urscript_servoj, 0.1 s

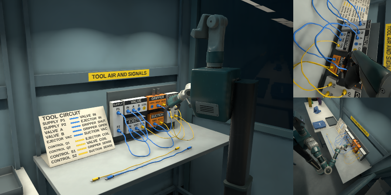R joints -14 59 10 126 37 -60 -31, 472 -370 228, 40 -56 -72, 72 68 -13, 14, tips 17 27 107, 17 68 108, 6 43 74, -10 40 65, -22 39 59. Torso joints 852. Base. Camera -339 1050 661, 58 -79 -21, -81 -59 1
servoj([-0.2464, 1.0305, 0.1831, 2.2072, 0.6441, -1.0554, -0.5337])
rq_move(217)
set_thumb([0.017, 0.027, 0.107])
set_index([0.017, 0.068, 0.108])
set_middle([0.006, 0.043, 0.074])
set_ring([-0.010, 0.040, 0.065])
set_little([-0.022, 0.039, 0.059])
set_torso([0.852])
set_base([0.000, 0.000, 0.0000])

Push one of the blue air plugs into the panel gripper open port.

servoj([-0.3660, 0.8093, 0.2153, 2.3237, 0.3683, -1.1674, -0.3211])
rq_move(219)
set_thumb([0.016, 0.026, 0.107])
set_little([-0.021, 0.039, 0.059])
set_base([0.000, 0.000, -0.0002])
